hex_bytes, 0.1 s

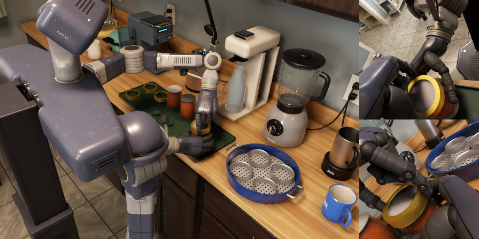R 99 767 941, 39 31 87, 91 0 -41, 63, tips 15 6 124, 21 83 125, 4 85 125, -12 86 122, -28 81 110. L 97 719 938, 0 100 -1, 19 1 98, 49, tips 15 -4 125, 15 -90 126, 6 -45 63, -10 -43 56, -22 -42 51. Base. Camera 841, 1 60 80, 100 -2 0

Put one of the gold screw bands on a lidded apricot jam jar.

8008008008008008007F48008008008008008008008008008008008008008008008057FE80280080080071B7FF8188008097F2800800800800800800800800800800800800800
